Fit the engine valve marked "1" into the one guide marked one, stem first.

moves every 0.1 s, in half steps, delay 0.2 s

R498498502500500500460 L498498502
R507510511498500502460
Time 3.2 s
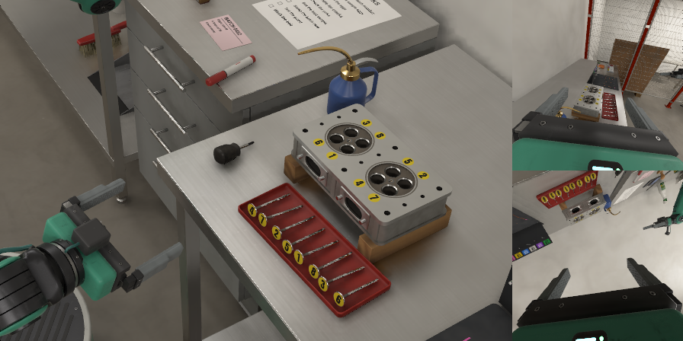C544 R471708443567513573431473567110e360757403 L497694603563516424423501436110e415762668

R522528526494500503460
R539548542487502507460
R550564553483502511460
R555572559483502513474
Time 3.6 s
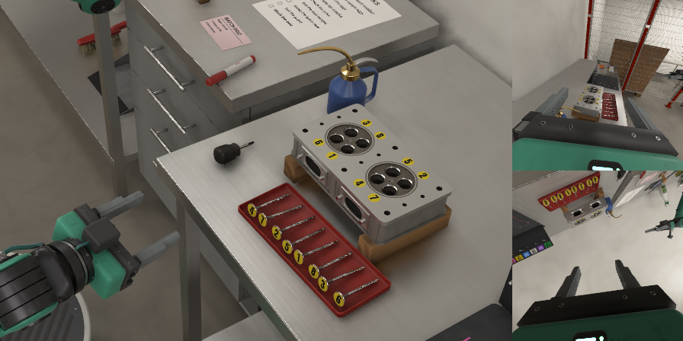C544 R475713447566517573432473568056e361756403 L497694603563516424423501436110e415762668

R557576561481502512500
R557576561479502512500e563504520
R557576559479502514500
R557576557479502516500
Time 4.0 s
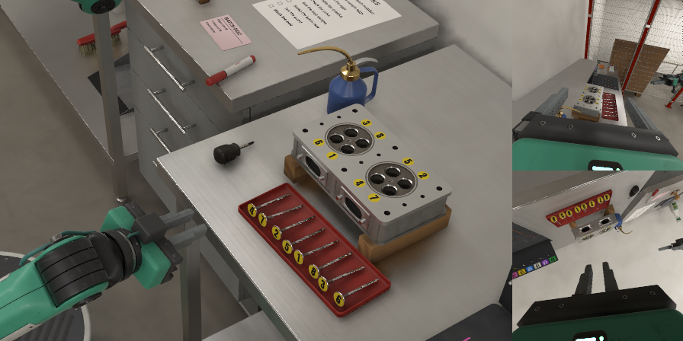C544 R485726458565530569435476572020e370755404 L497694603564516424423501436110e415762668

R557576557477502516500
R557576557475502516500
R557576557472502518500
R557576555470502519500
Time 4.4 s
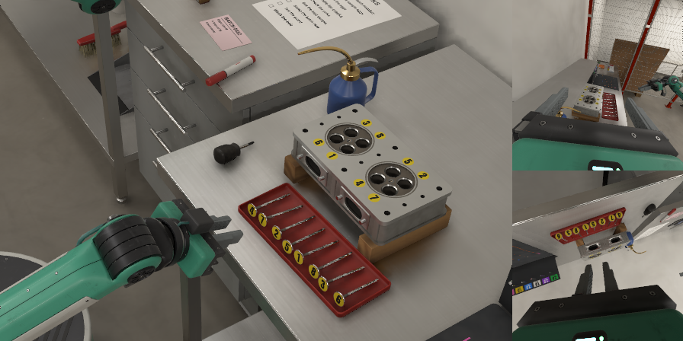C544 R500745471561550561438482576020e384756410 L497694604564516424423501436110e415762668

R560576551468504521500
R554572547466504521500
R547562540466504521500
R536546527470502517500
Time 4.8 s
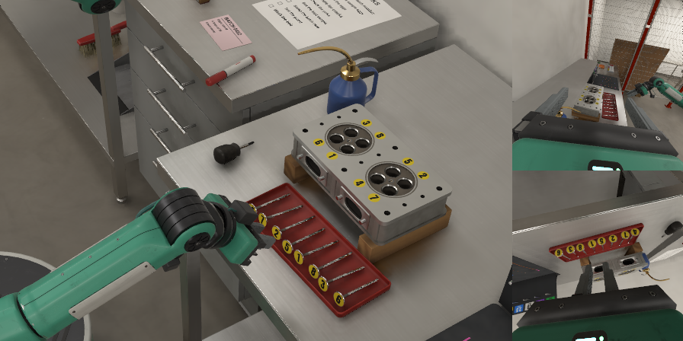C544 R513762483553570547441490580020e401755420 L497694604564516424423501436110e415762668

R525530516479502514500
R513518507487502509500 L496498498
R504508504493500505500
R500502500496500502500
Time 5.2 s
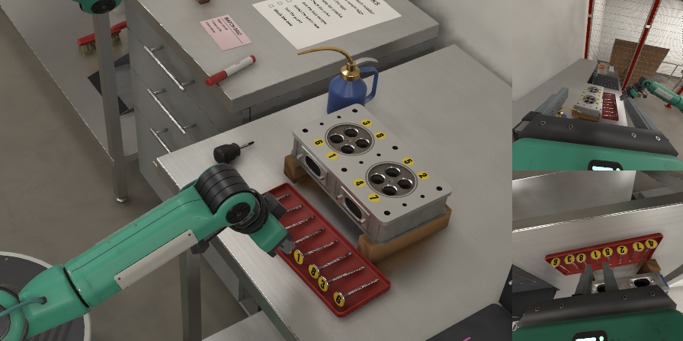C544 R520772488544584532443499582020e415751430 L497694604563516424423501436110e415762668

hold
hold
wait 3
R494496499
hold
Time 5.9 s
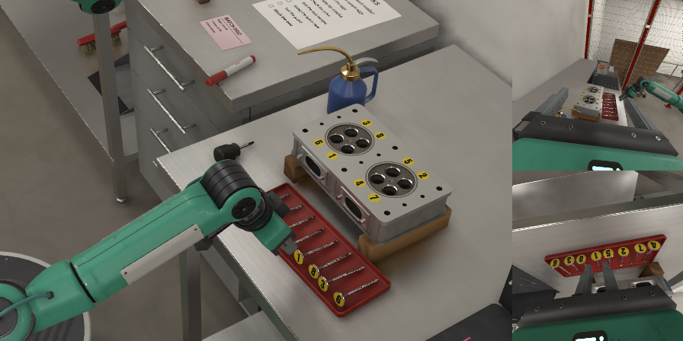C544 R521773489543585530443500582020e417750432 L497694604563516424423501436110e415762668

hold
R498498498
hold
R502500500
R519506512
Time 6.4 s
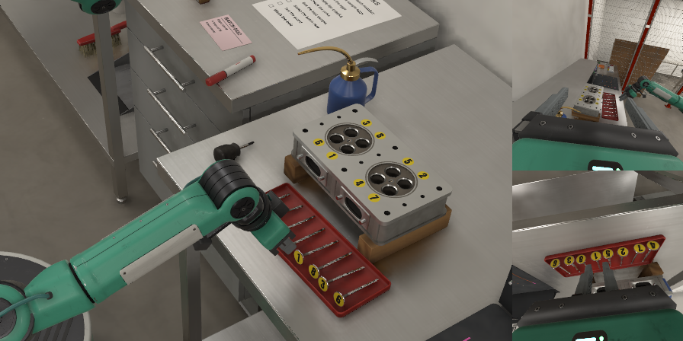C544 R520772489543585530443500582020e417751431 L497694604563516424423501436110e415762668

R534516521
R546530528
R546540528
R534544521e522510546
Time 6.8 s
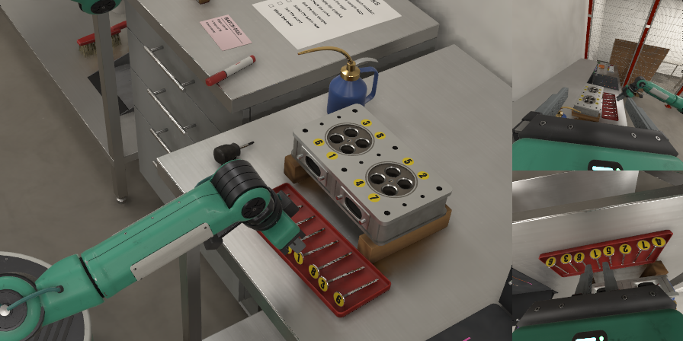C544 R526775492543585530443500582020e420750435 L497694604564516424423501436110e415762668

R521540512
R509532507
R504522502
R500512500
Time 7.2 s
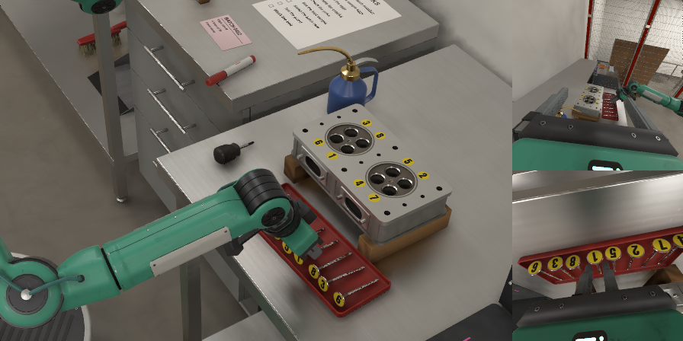C544 R533784496543585530443500582020e424752443 L497694604563516424423501436110e415762668

hold
hold
R498496498500500500480
R498498498
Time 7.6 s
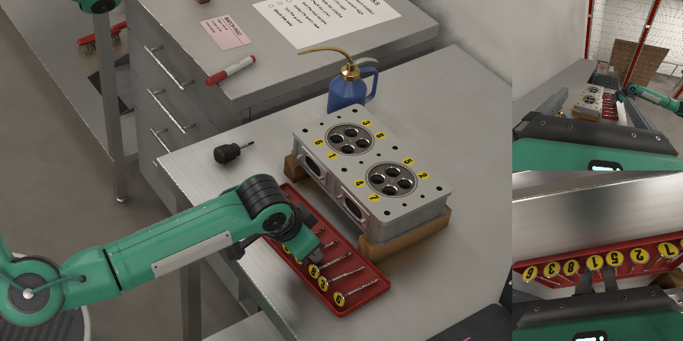C544 R533787496543585530443500582020e424753445 L497694604563516424423501436110e415762668

hold
hold
R498498500
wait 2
R496472500
R494444497496496500500
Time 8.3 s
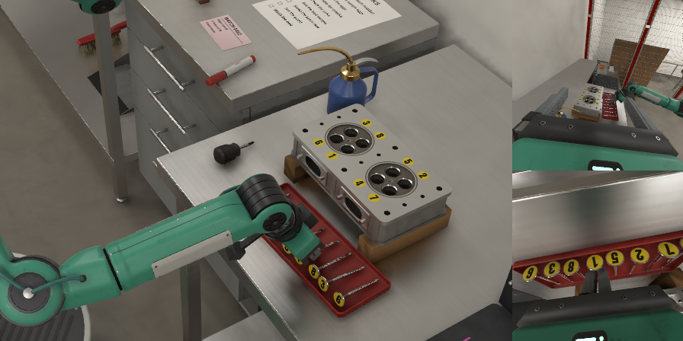C544 R533787496543585530443500582004e424752445 L497694604563516424423501436110e415762668

R497420494480480496500
R500412496466464493500
R506410503458456494500
R509416509456456494500
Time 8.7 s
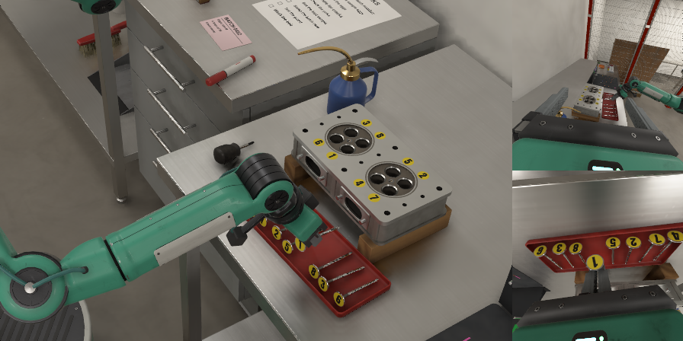C544 R533777496542586527438506578004e427748443 L497694604563516424423501436110e415762668

R513422517456456494500
R514428523459456492500e539440534
R515434529459456492500e537444539
R517442536457456492500e536444545
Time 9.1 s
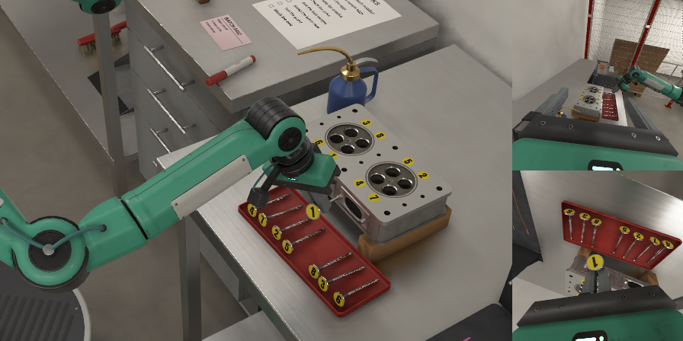C544 R536758499541591511416532544004e435733445 L497694604564516424423501436110e415762668

R518448542457456492500
R518454546458456494500
R518462548458456494500
R518466550459454492500
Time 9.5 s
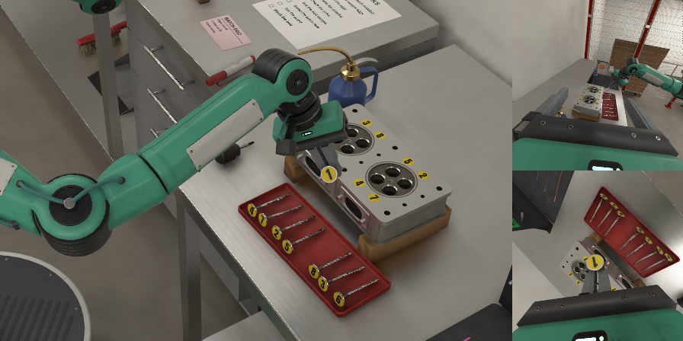C544 R540746507545589496411545502004e442721453 L497694604564516424423501436110e415762668

R516472552459454492500
R515478554457456492500
R515486556459456492500
R513492555459456492500
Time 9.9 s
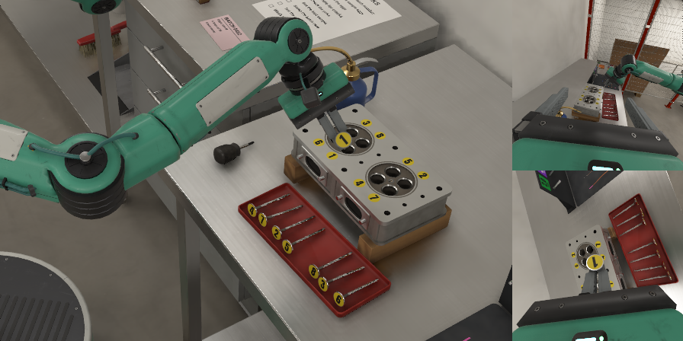C544 R544740518552584485420543459004e447711463 L497694604564516424423501436110e415762668

R511498553459456492500
R510502551459456492500
R506508547459454492500e503502530
R504512543459456492500
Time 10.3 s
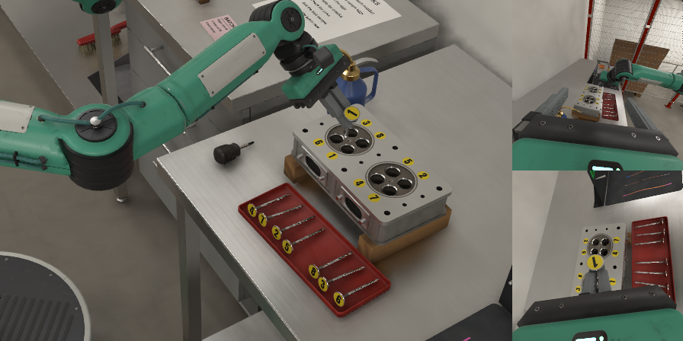C544 R547740530563575479441528424004e449706473 L497694604564516424423501436110e415762668

R501516534462460493500
R500514524470468495500
R497518514482480496500
R497518508492492497500
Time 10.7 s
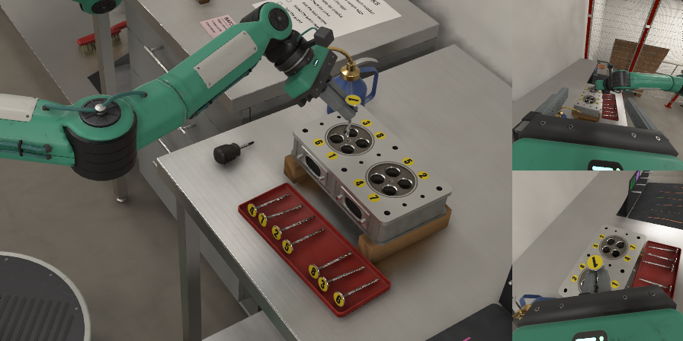C544 R549743539573565480469505405004e449706478 L497694604563516424423501436110e415762668

R498512502498498500500
hold
hold
hold
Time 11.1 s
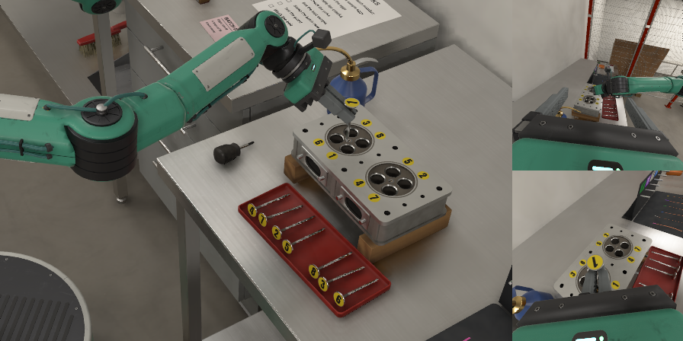C544 R549746541575563481475500403004e449707479 L497694604563516424423501436110e415762668

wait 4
R499508494
R501520492
R503528492502500498500
R500530496
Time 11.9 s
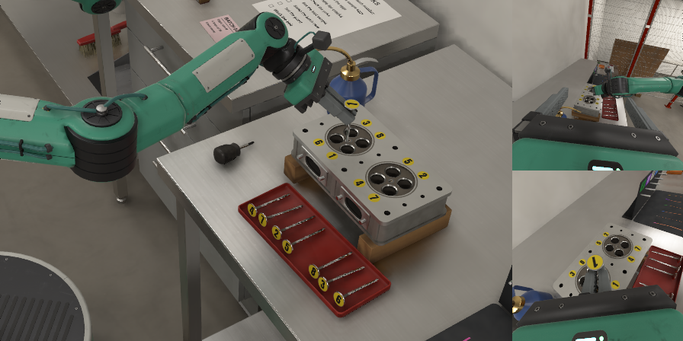C544 R549748540575563481475500403004e449707478 L497694604563516424423501436110e415762668

R496528498
R496524500
R496518500
R498514498
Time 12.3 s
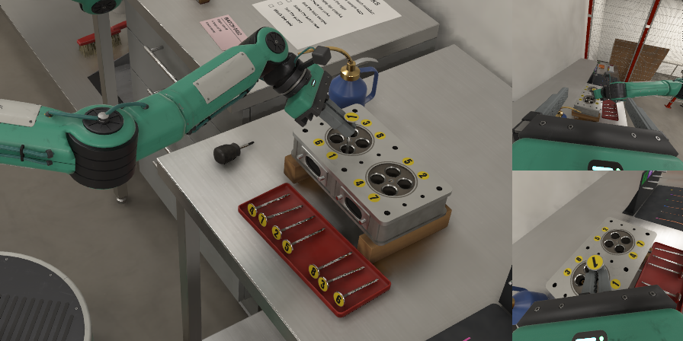C544 R550754540576563481475501403004e449711478 L497694604563516424423501436110e415762668

R498510498
R496508498
hold
hold
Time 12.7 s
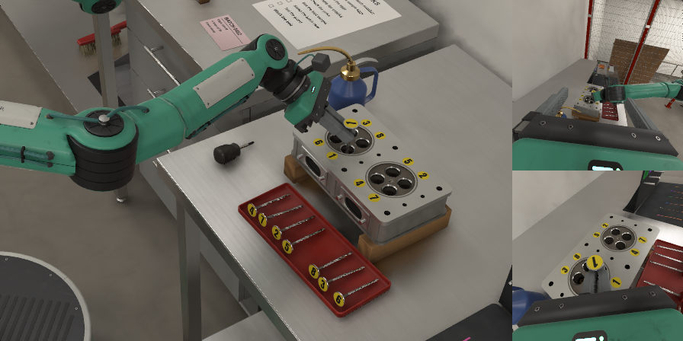C544 R550758540576563481475501403004e449713479 L497694604563516424423501436110e415762668

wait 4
R496496498
hold
hold
hold
R496508498
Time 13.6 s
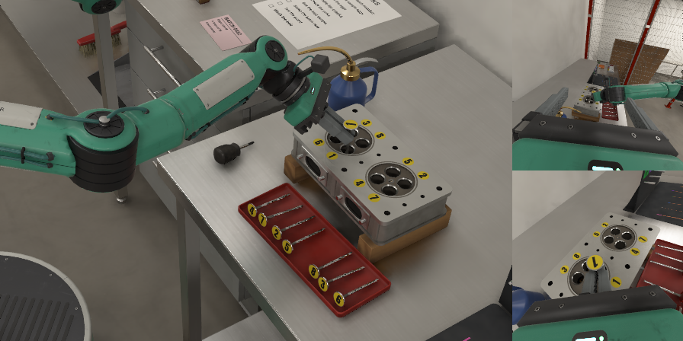C544 R550758540576562481475501403004e449713479 L497694604563516424423501436110e415762668

R496516498500500502510
R496514498
hold
hold
R496498500
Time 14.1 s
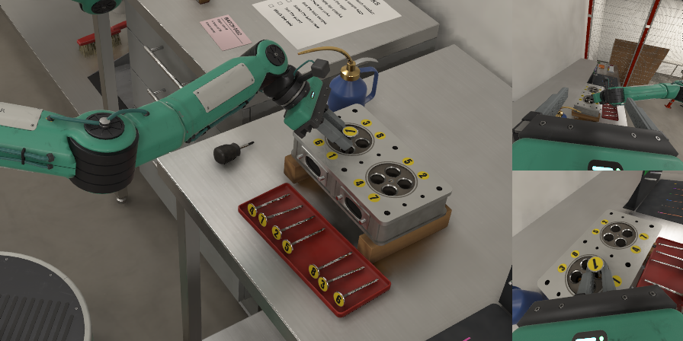C544 R549761540575563481475501403014e449714479 L497694604563516424423501436110e415762668

R488498501503500510500
R480498502506500521500
R478498502508500527500
R480500502508500529500
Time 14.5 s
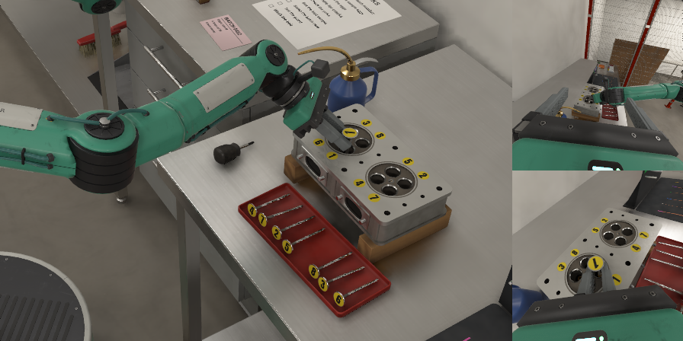C544 R549761540573565482475500403014e449714479 L497694604563516424423501436110e415762668

R484500503508500527500
R486498503508500527500
R488500499508500527500
R488498499506500523540
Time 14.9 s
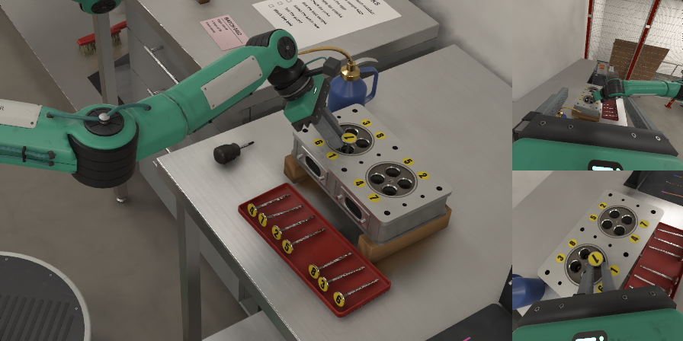C544 R545761541559579486475501403014e449712481 L497694604563516424423501436110e415762668

R484494503505500512540
R478486502502502504540
R472466504500502500540e501498492
R465444505500500500540e501488486
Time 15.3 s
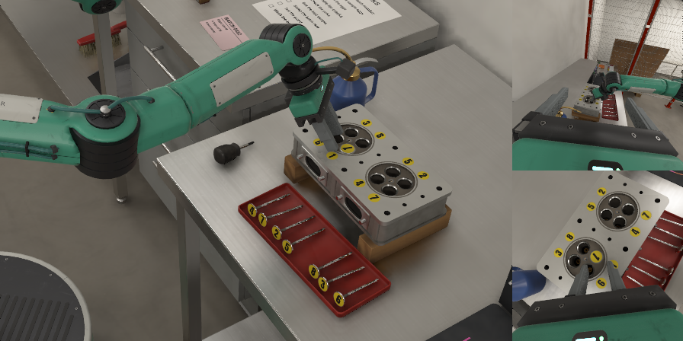C544 R543761542546588489475501403046e449711484 L497694604563516424423501436110e415762668

R461426507500500500525e502468482
R461416507e503460488
R467426507
R473444506
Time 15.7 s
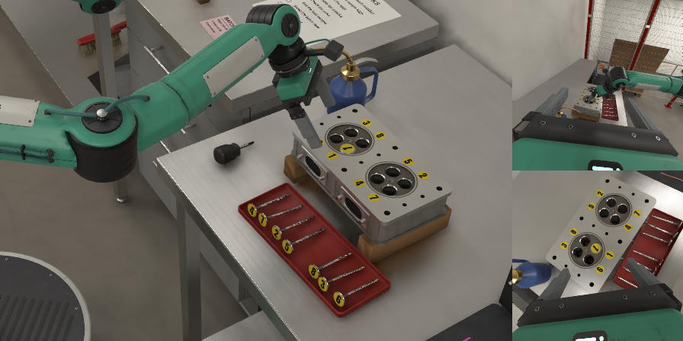C544 R537753543546588489475501403110e449707479 L497694604563516424423501436110e415762668

R484472501
R494488497
hold
hold
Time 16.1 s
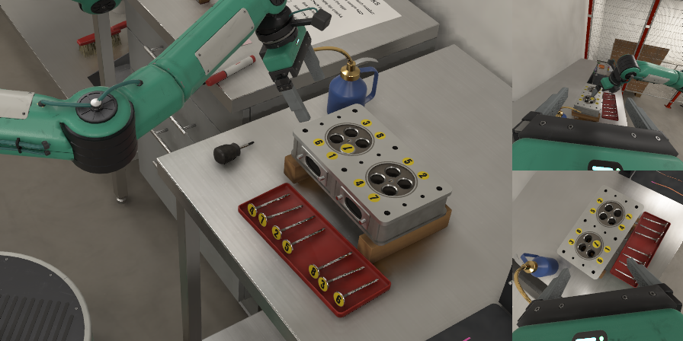C544 R531739545546588489475501403110e450702477 L497694604563516424423501436110e415762668

hold
hold
hold
hold
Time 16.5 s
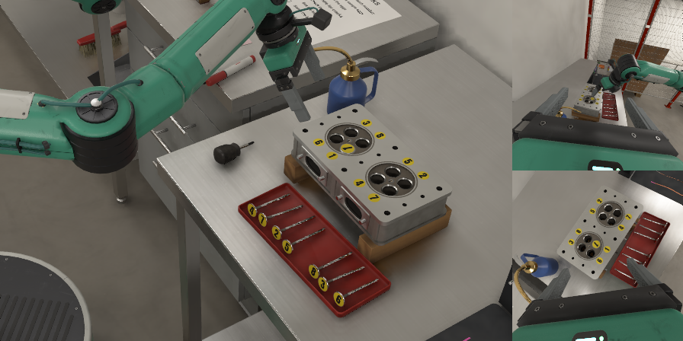C544 R531739544546588489475501403110e450702477 L497694604563516424423501436110e415762668

hold
hold
hold
hold
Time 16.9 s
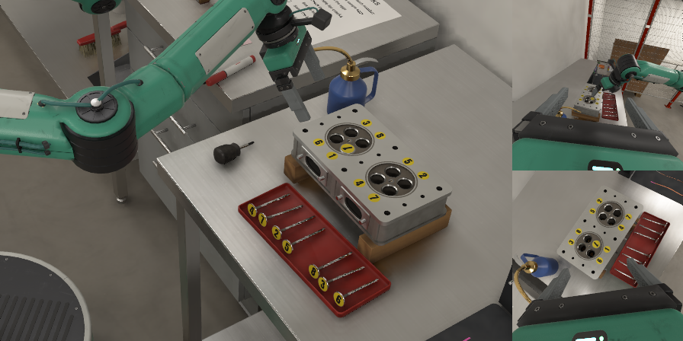C544 R531739545546588489475501403110e450702477 L497694604563516424423501436110e415762668

hold
hold
hold
hold
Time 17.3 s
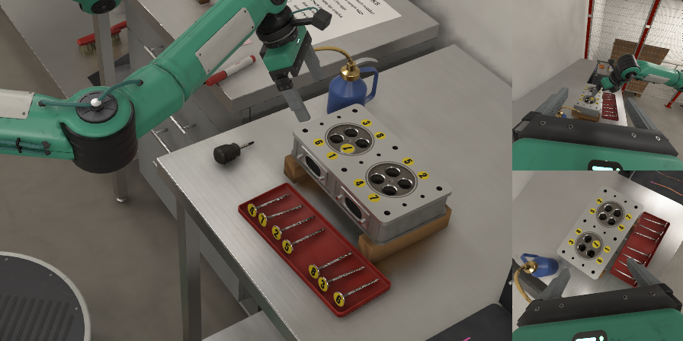C544 R531739545546588489475501403110e450702477 L497694604563516424423501436110e415762668

done
